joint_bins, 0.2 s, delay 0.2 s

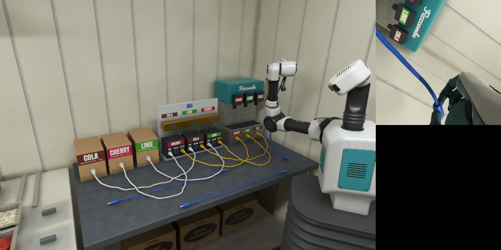R joints 73 42 115 -47 -109 -81, 227 -563 572, -54 -83 -9, 83 -55 5, 4, tips 19 33 106, 18 59 109, 6 45 63, -10 43 56, -22 42 51. Torso joints 297. Base. Camera 281 941 753, 33 -88 -35, -94 -35 0

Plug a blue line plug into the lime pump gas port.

113 112 128 125 133 140 0 128 128 128 128 128 128 128 128 128 128 128 128 128 128 128 128 128 128 128
